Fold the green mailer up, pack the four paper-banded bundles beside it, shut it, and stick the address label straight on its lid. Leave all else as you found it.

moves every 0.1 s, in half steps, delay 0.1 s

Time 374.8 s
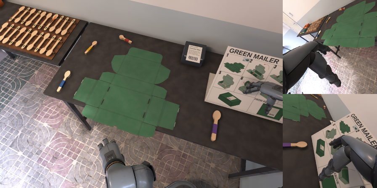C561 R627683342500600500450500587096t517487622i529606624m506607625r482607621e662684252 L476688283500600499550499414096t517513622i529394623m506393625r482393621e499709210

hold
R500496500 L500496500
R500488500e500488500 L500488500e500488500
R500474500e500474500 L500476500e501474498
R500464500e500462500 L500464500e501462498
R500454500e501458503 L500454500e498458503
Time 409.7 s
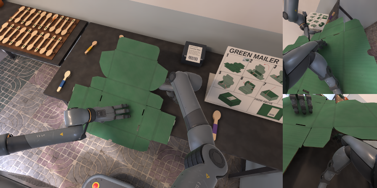C561 R527712364504600497417505556096t517464607i532630607m506631607r480631604e542637265 L463722336515594530403520484096t517537606i532370607m506368607r479369604e354659276

R488462477500500500500 L498508499468500516500
R488464472500500500500 L498508499466500519500
R487462467 L499510497469498526500
R486464464 L499514497474498529500m500504504
R492478474i500501498 L499514495483498522500
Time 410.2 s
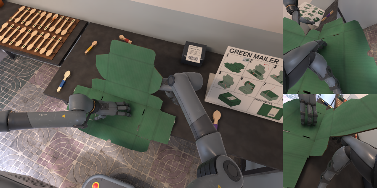C561 R524702357505600497417506556096t517464607i532629607m506631607r480631604e552635255 L462721336501600503402501481096t517537606i532370607m506368606r479369604e357647298

Ri500501498 Lm500505504
Ri500501498
Ri500502499
R496496491
R488486465
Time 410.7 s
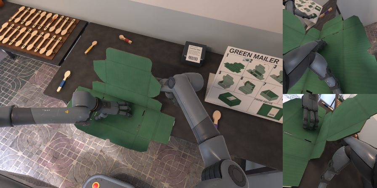C561 R524701356504600496417506556096t517464607i532630606m506631607r480631604e552634254 L463721336498600500402498481096t517537606i532370607m506369607r479369604e358646299

R479478437e516494479 L497514494
R476486422
R478506423
R483542442 Lm500505504
R490570462 L496512495
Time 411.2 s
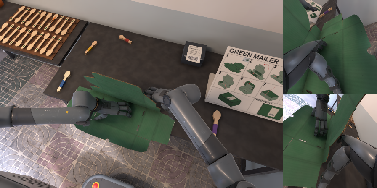C561 R518699340505600498418505557096t517464607i532631605m506631607r480631604e560633242 L463721336498600500402498481096t517537606i532370607m506369607r479369604e358646299

R491568467i500498501
R495548469i500497502
R502518492i499495504
R509502521i499493506
R516494544i499492507 L497512498496500507500r500498498
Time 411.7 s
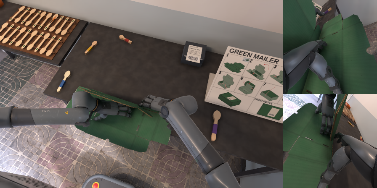C561 R517708336502600498418503558096t517464607i532634603m506631607r480631604e559637237 L462721335498600501402498481096t517537606i532370607m506368607r480370605e358646299

R518494552i499494505 L497512498
R517502547 Lm500506503
R516508539
R515514534
R513514530i500502498
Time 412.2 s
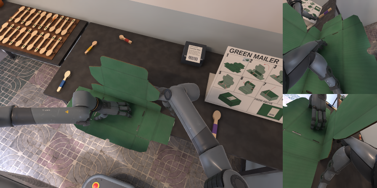C561 R522708349504600496417505556096t517464607i531626609m506631607r480631604e554637249 L463721336498600500402498481096t517537606i532370607m506369607r479369603e358646300

R506510517i500503497
hold
hold
Ri500501500
hold
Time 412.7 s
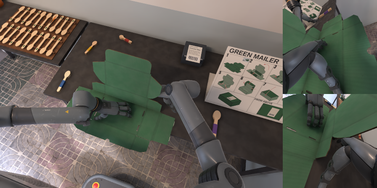C561 R523709353504600497417505556096t517464607i532630606m506631607r480631604e551638253 L463721336498600500402498481096t517537606i532370607m506369607r479369603e358646300

hold
Le526490527
L496512495e528470544
Le530454556
Le532450560
L494514494e536450558
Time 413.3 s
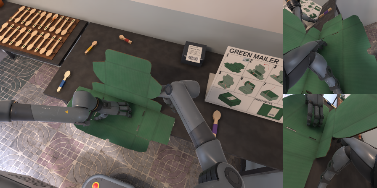C561 R523710353504600497417505556096t517464607i532630606m506631607r480631604e551638253 L463721336498600500402498481096t517537606i532370607m506369607r479369603e359641304

L495514493e540450555
R505500496t500502501i500497502m500498502r500497502 Le542450552
R538502487500496500500t500506506i499491507m500492507r501492507 L493504492m500504504
R578502476500492500500t500512509i499488510m500488510r501488510 L493494489
R596496470502490501500t500512508i499489509m500488509r501488509 L494482483
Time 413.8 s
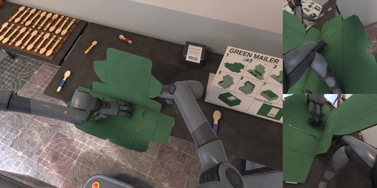C561 R528710352504600496416506554096t517468611i531624611m506626612r480626609e552637252 L462720336497600500402497481096t517537606i532370607m506369608r479369603e360630312

R589490470502490501500t500511506i499488508m500487508r501487508e492482530 L494476471499498502500
R564482477t500507504i499487508m500487508r501487507 L489484443502490492500m500498498
R539476484i499487506m500488505r501489505 L482498411506480485500m500496497
R523476483t500503501i499487504m500488503r501490503 L476508394507476481500m500496497r500501501
R522476485t500504502i499487502m500489501r501490501 L475510391508474479500
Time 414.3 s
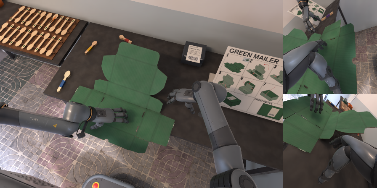C561 R547706346504600498413505549096t517482619i529604624m506606624r482606620e556633248 L460716322503600502404504471096t517537606i532370607m506370609r479369603e352635304

R525478484t500505502i499490499m500488500r501487500 L479510393509474480500
R526478483t500509503m500488500r501488500 L481512397509476480500
R501482466500500500500t500512503i499493499m500488500r501488500 L487520407508474482500e493552364
R469486445500498500500i499490500m500488500r501488500 L491530419510470483500e513548357
R450488430500496500500t500508501i499494500m500495500r500495500 L494536427512468484500e533542346
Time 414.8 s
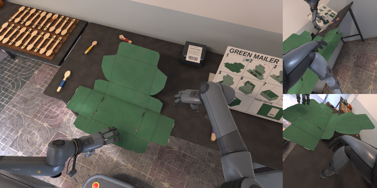C561 R549701340504600497413505549078t517493623i527588625m506587625r484587621e560630243 L455719296520597511416523450096t517537606i532370607m506369608r480370604e340652264

R444490424t500510500i500495500m500495500r500495500 L495540433513468485500e551530343
R438496435500498500500t500511500i500497500 L495544440511472488500e552516385
R433500452t500511500 L497546450509478492500e543512437
R422510487501500503500t500501500i500498500 L498546471507486492500e527518490
R411520518501502505500t500512499i499491499m500495499 L498546487504496493500e516522525
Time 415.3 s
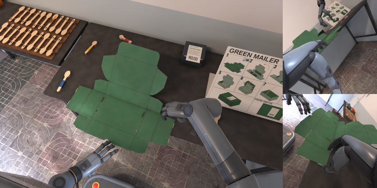C561 R530699326504600498412505547055t517508624i527580625m506581625r484580621e565629228 L455729281526592528435538434096t517537606i532370607m506369608r480370604e349656226

R405524533501504505500t499503500i500499500m500499500 L498544496502500497500e514524536
R405522533t499504500i500502500m500501500 L499544497501500498500e516524537
R407520529503504502500 L500542496502500497500e518522536
R409520530503504502500t500501500 L500540496
R420530528503504502500 L502534504501500498500
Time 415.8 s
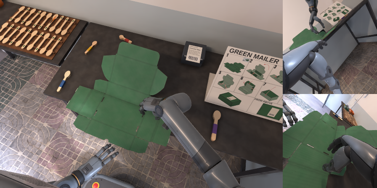C561 R507704335501600499413501550050t516513624i527579624m506580624r484580621e559637238 L455738281529591530436542435096t517537606i532370607m506369608r480370604e350660234

R430538525503504502500 L506526510
R449542517 L508516518
R464542510500502500500 L509510521
R482536503 L507504527
R495528497 L509500528
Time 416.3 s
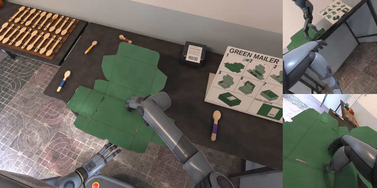C561 R491714341500600499415500552050t517514624i527580624m506580624r484580621e549645247 L457743285530591530437542435096t517537606i532370607m506369608r480370604e353663239

R501518494 L506500517
hold
Ri500502501m500501501
Ri500503501
hold
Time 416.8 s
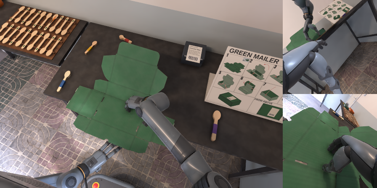C561 R491715342500600500415500552050t516512624i526578624m506579624r484580621e547646248 L458743289530591530437542435096t517537606i532370607m506369608r480370604e354663240

Rt501502500
Ri500504501m500502501 L499506502
Rt501503500
Ri500505501 L501506503
Ri500505500
Ri501506500
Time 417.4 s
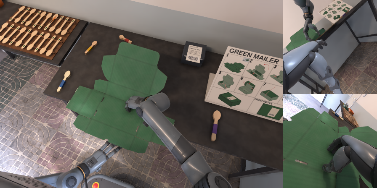C561 R491715342499600501415499552049t517513624i526578625m506579625r484580621e548646247 L458743289530591530437542435096t517537606i532370607m506369608r480370604e354664241

Rm500502500
L500496504
R503522495t501503500 L503474515
L505448524
L503430523498500503500
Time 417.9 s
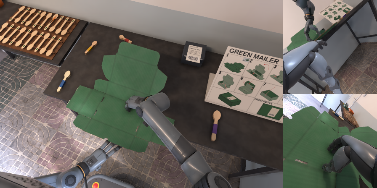C561 R491715342500600501415499552051t517513624i527580625m506580624r484580621e547646248 L459739290530591530437542435096t517537606i532370607m506370608r480370604e353663239

Rt500503500 L502424520497498505500m500499498e526498432
L505432524494496506500m500498498e526506467
R503524490 L510444527493494508500m500498498r500497498
Rm500499500 L517454531491490508500m500497498r499495496
Rt499502500i500502500 L528464544486482513500r499494495
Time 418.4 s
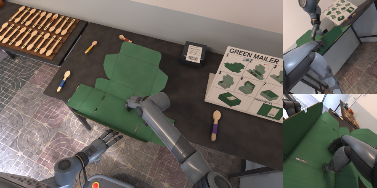C561 R491715342500600501415499552051t518515623i527582625m506581625r484580621e547646248 L461721297524594525437535431096t517537606i532370607m506370608r480375608e355661227

Ri500501500 L536476553483476513500r499491494
Rt499501500i500499500 L540492551483476513500m500499500r499490493
L531500534483482513500r499490493
Rt499500500i500498500m500499500 L508490491486490513500r499493495
Ri500497500 L487482451488496509500r500500501
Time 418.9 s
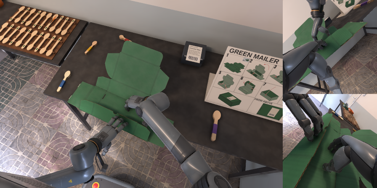C561 R491715342500600500415499552050t517515623i527583625m506580624r484580621e547646248 L468715306509599514448516416096t517537606i532370607m506370608r479365600e368670238

L476494433489500507500r500504503e492498493
Ri500497500 L476506433492500507500r501505504e489496496
Ri500496500 L479508440494500506500m500501500r500504503e491494492
L483504449r500502501
Rt499500501i500495501m500500501 L491504472r500501500
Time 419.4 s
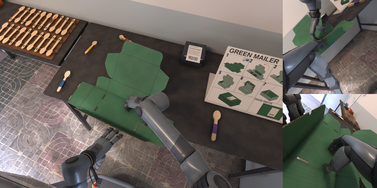C561 R491715342500600500415499552050t517514623i527582625m506580624r484580621e547646248 L462713290505600508448509415096t517537606i532370607m506369607r480370604e363666231

Ri499495500 L498504492r500499499
Ri499494500m500501501
L500504500r500499500
L496496502499502502500t500496503i499506505m500504504r500504504
Rt499499500 L484470507495510504500t500493507i499512509m500509508r501510508
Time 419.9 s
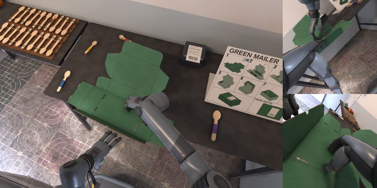C561 R490715342500600500415500552048t517514624i526579625m506579625r484580621e547646248 L461713288505600507448509415096t517537606i532370607m506369607r479369604e361665229

L473448519492518507500t500488509i498514510m500511509r501512510
L466440538489526507500t500489507i498513509m500512509r501512509
Ri500498500m500502500 L467444557488528509500t500488506i499511507m500512508r501512508
L471454574489518507500i499511506m500512507r501512507
L475466587490506506500i499512505m500512505r501512504
